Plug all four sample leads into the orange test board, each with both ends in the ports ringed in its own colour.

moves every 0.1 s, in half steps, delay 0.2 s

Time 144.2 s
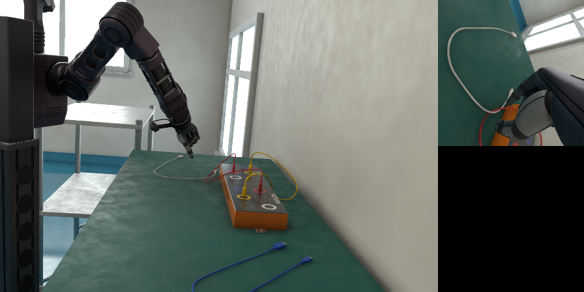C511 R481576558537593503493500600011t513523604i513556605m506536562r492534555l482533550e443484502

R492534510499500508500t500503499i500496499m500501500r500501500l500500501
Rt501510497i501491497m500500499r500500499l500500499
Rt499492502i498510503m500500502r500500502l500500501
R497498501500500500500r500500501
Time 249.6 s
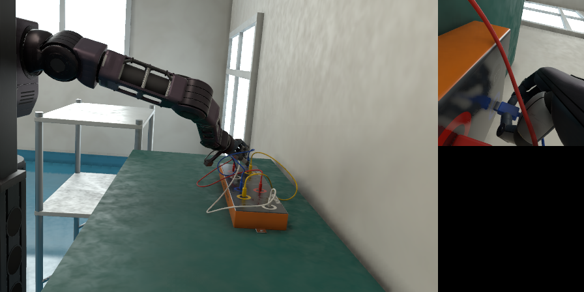C511 R533581576585553507494495600006t515525591i515549594m506538552r491537547l481535543e485524492

R498502499
R498504499
R498508499
R498512499
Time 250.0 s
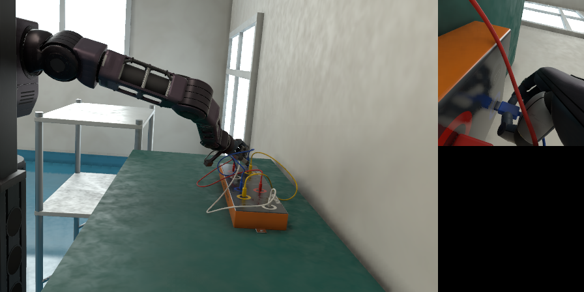C511 R533581575585553507494495600005t515526591i515550594m506538552r491537547l481535543e485524492

R498516499
R498518499500500500500
hold
hold
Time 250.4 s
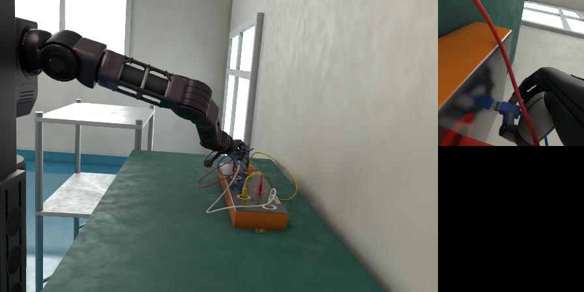C511 R533581576585552508494495600005t513528590i515551594m506538552r491537547l481535543e485525492

R498508499
hold
R498506499
R498508499500500500500
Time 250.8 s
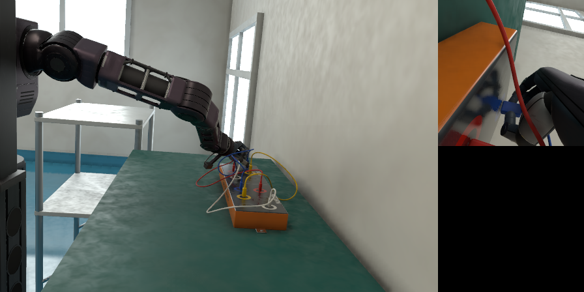C511 R533582575585552508494495600004t512529589i515552594m506538552r491537547l481535543e484526493

R498510499502500501500
R499512497
R499516497502500501500
R499516497
Rt507525482i509467471
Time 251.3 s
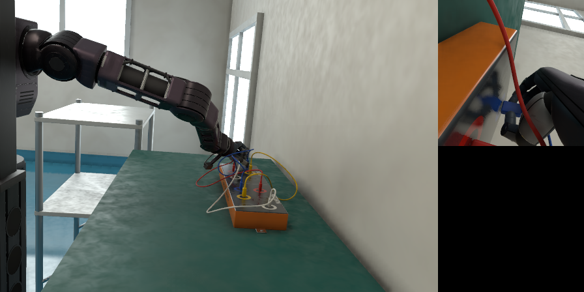C511 R533583575585552508494493600003t512529589i514552594m506538552r491537547l481535543e484526492

hold
hold
R499514497
R499516497
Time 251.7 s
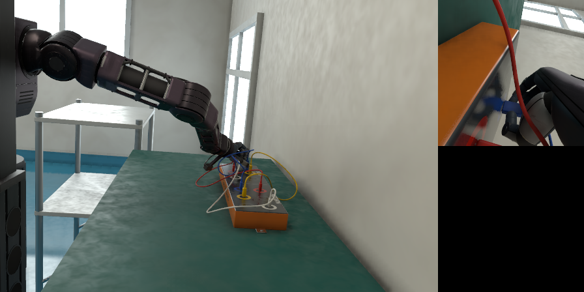C511 R533583575585552509494492600003t511530589i514553594m506538552r491537547l481535543e484526492

R499518497
hold
R497518497
hold
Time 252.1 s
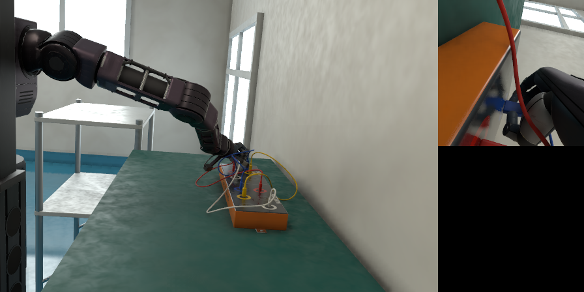C511 R533583575585552509495492600003t510530588i514553594m506538552r491537547l481535543e484527492

hold
hold
R496508499t509521486i508469475m500499501r500499500
R496502499t507511495i505480487m500499504r500498502l501498502
R496500499t505497502i501497496m500499507r500498506l501499504
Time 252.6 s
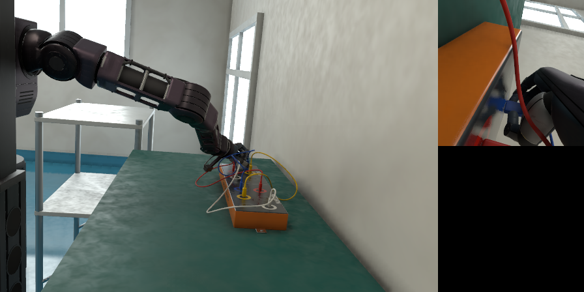C511 R533584575585552509495492600002t509531588i514553594m506538552r491537547l481535543e484527492

R499498497t504492502i500504498m499501507r500498507l501499504
R500484500494498498500t504492502i500505498m499500505l500499503
R501466503491498495500t502493501i499505499m500499504l500500501
R502456505489498494500t501498500i500502499m500499503r500500502l500500501
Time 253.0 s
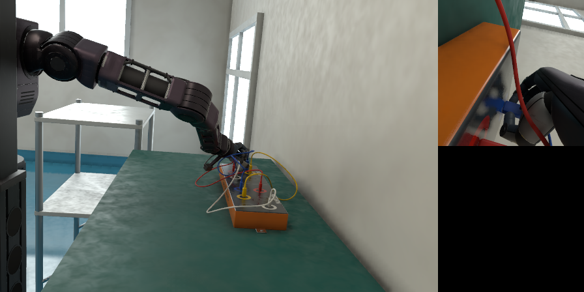C511 R533583575585553509494493600006t513527590i515554592m505537559r492534552l482534546e484526492

R502460505491498495500t500500499m500500501l500500501
R501474504i500499500
Rt499501500l500500501
Rl500500501
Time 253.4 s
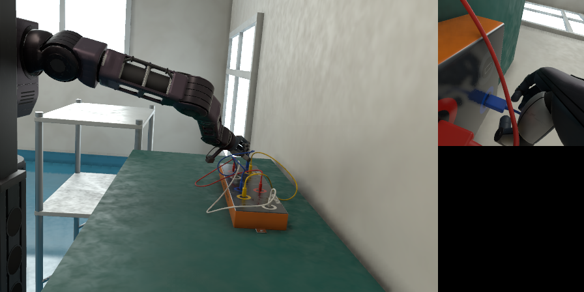C511 R534577576586550507493499600013t515521591i514558591m505536563r492534555l482533548e486522492

hold
Rl501500501
R484490498
R456476497
R430460494
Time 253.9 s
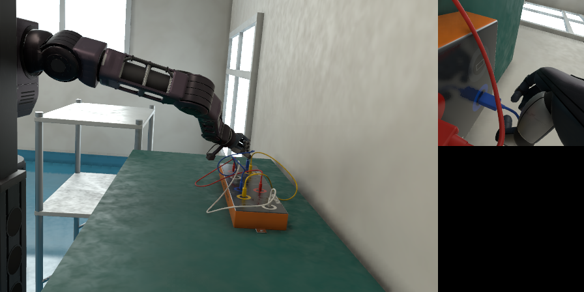C511 R534575576586550506493500600012t514522591i514557591m505537562r492534556l482533549e486521492

R413450493
R403444491499500502500t499489500i499511500
R400442490499500504500t499488500
R402442489498500512500
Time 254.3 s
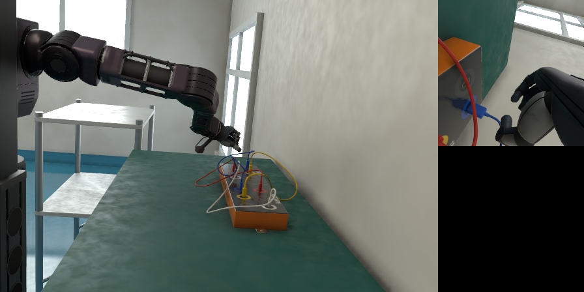C511 R520567575586550507493499600012t514522591i514558591m505537562r492534556l482533550e488514488

R403440487497500520500
R404440485498500529500
R406440484497500533500
R417448483497500531500
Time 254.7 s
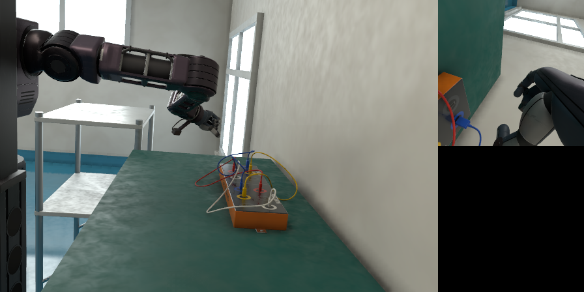C511 R503558573582556506493500600029t513511591i513568591m505537562r492534556l482533550e488509486

R431458486497500527500
R452470491498500518500
R475484498
hold
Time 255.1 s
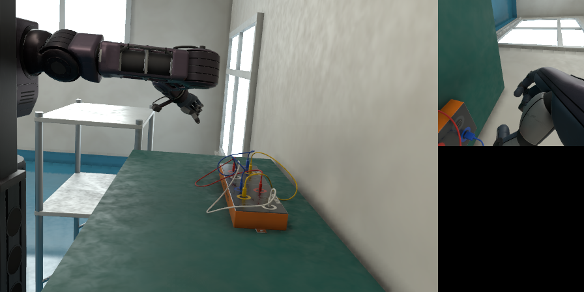C511 R486548569570572505492500600029t513510591i513568591m505537562r492534556l482533550e488505485

hold
hold
hold
hold
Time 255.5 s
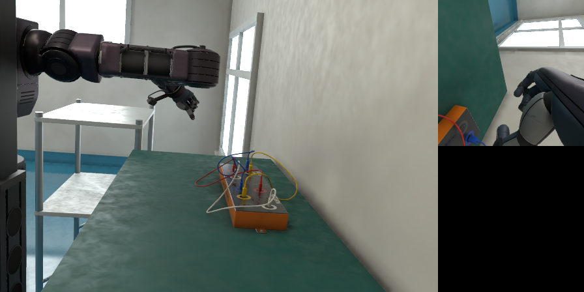C511 R484546569567574505492500600029t513510591i513568591m505537562r492534556l482533550e488505485

hold
hold
hold
hold
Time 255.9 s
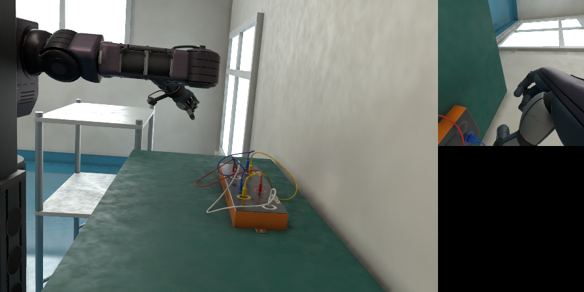C511 R484546569567574505492500600029t513510591i513568591m505537562r492534556l482533550e488505485

hold
hold
hold
hold
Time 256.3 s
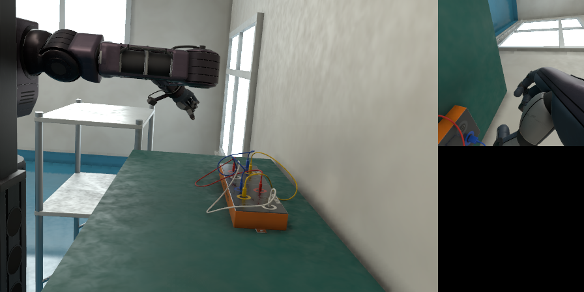C511 R484546569567574505492500600029t513510591i513568591m505537562r492534556l482533550e488505485

done
